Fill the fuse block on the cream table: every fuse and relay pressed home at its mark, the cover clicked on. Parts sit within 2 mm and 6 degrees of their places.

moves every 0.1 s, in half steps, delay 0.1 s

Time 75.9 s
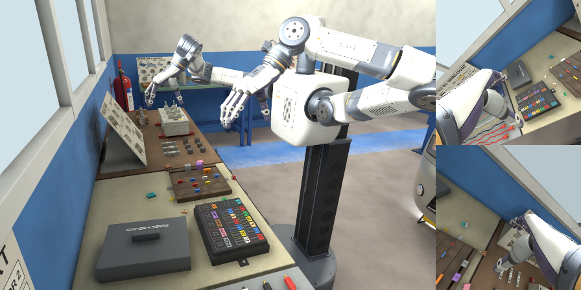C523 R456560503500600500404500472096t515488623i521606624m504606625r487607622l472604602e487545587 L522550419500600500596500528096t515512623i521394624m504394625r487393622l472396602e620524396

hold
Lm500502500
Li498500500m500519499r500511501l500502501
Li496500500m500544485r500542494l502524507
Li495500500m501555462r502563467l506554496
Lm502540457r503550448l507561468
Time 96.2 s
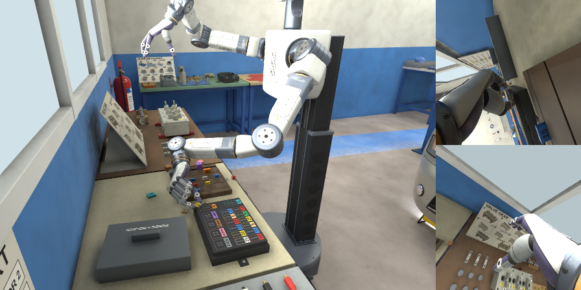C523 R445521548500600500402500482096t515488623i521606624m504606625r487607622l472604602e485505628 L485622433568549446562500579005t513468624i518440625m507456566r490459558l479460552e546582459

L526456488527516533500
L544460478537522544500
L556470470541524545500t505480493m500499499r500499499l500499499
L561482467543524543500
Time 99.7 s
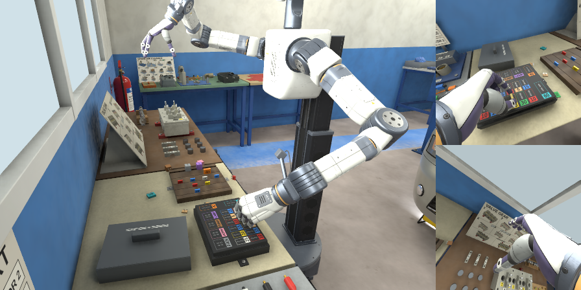C523 R445521548500600500402500482096t515488623i521606624m504606625r487607622l472604602e485505628 L522620413481587545595505530006t518468624i518440625m507455563r489457556l478458551e623564438

L502508500500500498500t505460478i507539476
L498508500502500490500t505460478
Li509540476
L502510500500500498500
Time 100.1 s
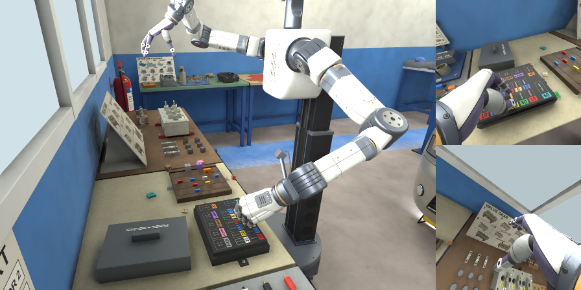C523 R445520548500600500402500482096t515488623i521606624m504606625r487607622l472604602e485505628 L522621413483587546595502530004t519466623i516439625m507455563r489457556l478458551e622563437

L510510502497500514500t502462479
L516512504494500525500
L515512506493500521500t501464481i510542475
L507512504499500506500t501466482i510544473
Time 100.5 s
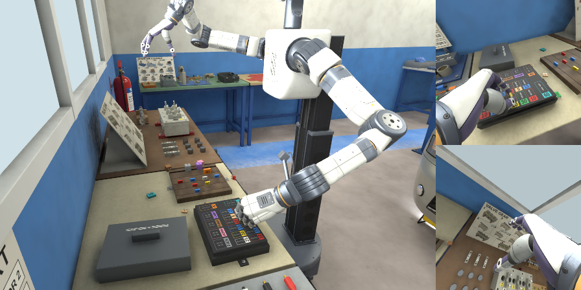C523 R445521548500600500402500482096t515488623i521606624m504606625r487607622l472604602e485505628 L523621413473586544594514530002t520462622i515436626m507455563r489457556l478458551e626569443

L496512501504500484500t500469484i510547472
L488512499509500471500
L490512498508500477500
L499512498502500492500
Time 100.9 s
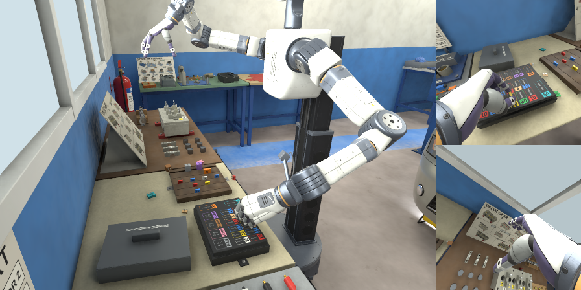C523 R445520549500600500402500482096t515488623i521606624m504606625r487607622l472604602e485505628 L523621413482587546595504530002t520462622i515436626m507455563r489457556l478458551e622564437

L508514502495498511500
L513514505492498525500
L513514505493500521500
L505514505499500506500t499469484i510547471
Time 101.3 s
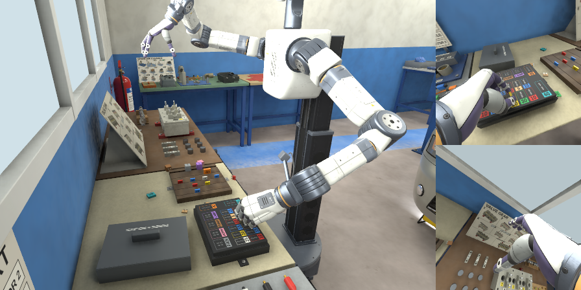C523 R445521548500600500402500482096t515488623i521606624m504606625r487607622l472604602e485505628 L524621413473586544594514530002t519462622i515435626m507455563r489457556l478458551e626570443

L495514503503500486500
L490514500508500473500e479460452
L492514498508500477500
L498516500502500490500
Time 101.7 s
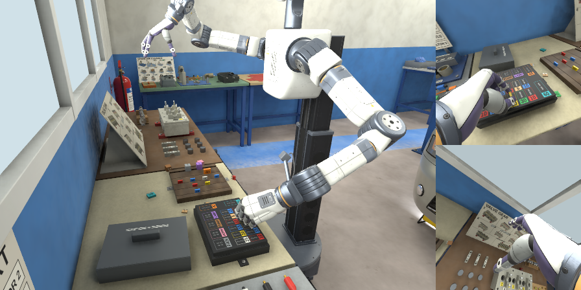C523 R445520549500600500402500482096t515488623i521606624m504606625r487607622l472604602e485505628 L523621413481587546595505530002t519463623i515436625m507455563r489457556l478458551e623564437

L507516504495500511500t499467483i510546472
L513516505492500525500
L511516505493500519500
L505516503499500506500
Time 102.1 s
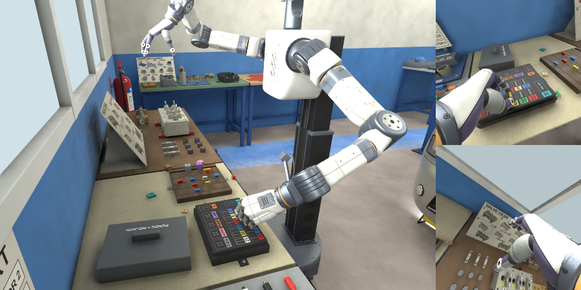C523 R445520548500600500402500482096t515488623i521606624m504606625r487607622l472604602e485505628 L524622413473586543594515530002t517462622i515436625m507455563r489457556l478458551e626570443

L496516501505500487500t501469484i510548471
L492516498508500473500
L492516498506500477500
L498516500502500490500
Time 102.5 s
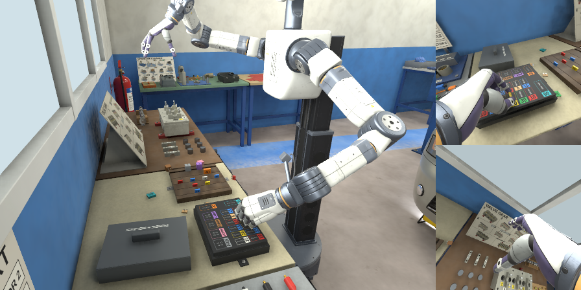C523 R445520549500600500402500482096t515488623i521606624m504606625r487607622l472604602e485505628 L523622413480587546595506530003t517463623i516436625m507455563r489457556l478458551e623565438

L504516501497500503500
L508514502495500511500
L503510503
L500506502500500500500
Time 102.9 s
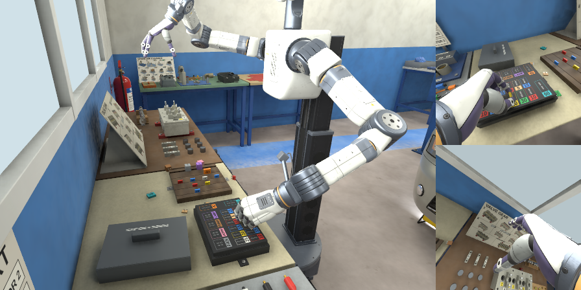C523 R445521549500600500402500482096t515488623i521606624m504606625r487607622l472604602e485505628 L523622413477587544595510530003t516463623i516436625m507455563r489457556l478458551e625567441

L498506501501500496500
hold
hold
L498502500500500500500
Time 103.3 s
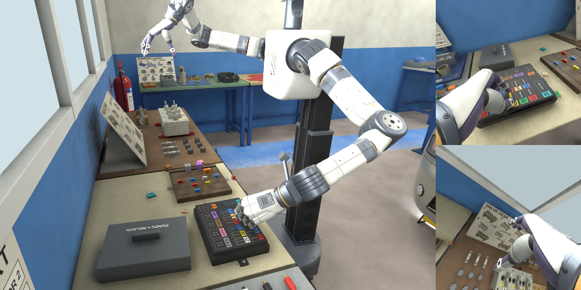C523 R445520548500600500402500482096t515488623i521606624m504606625r487607622l472604602e485505628 L523621413478587545595509530003t516464623i516437625m507455563r489457556l478458551e624567440

hold
hold
Lt500467483i509546472
L500500500
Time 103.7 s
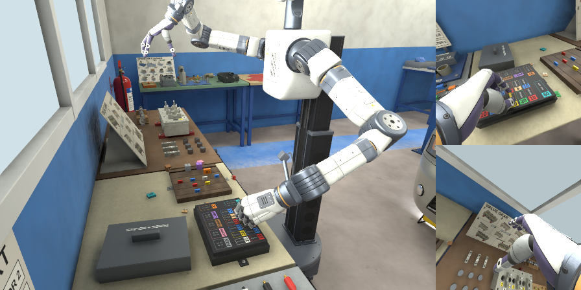C523 R445520548500600500402500482096t515488623i521606624m504606625r487607622l472604602e485505628 L523621413478587545595509530003t516464623i516437625m507455563r489457556l478458551e624567440

hold
hold
hold
L500500500
